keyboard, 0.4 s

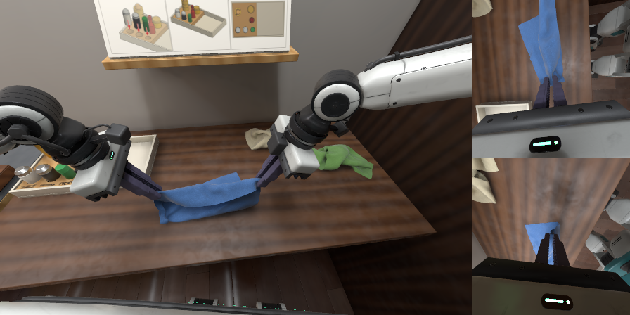R 68 377 253, -31 95 5, 11 9 -99, 10. L -205 380 218, 27 96 11, 17 6 -98, 9. Base. Head 3 49. Camera 1304, 0 75 66, 100 0 0

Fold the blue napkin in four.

R> a1 r55 s11 j4 x9 L> a4 r58 s7 i3 e3 l4 x4
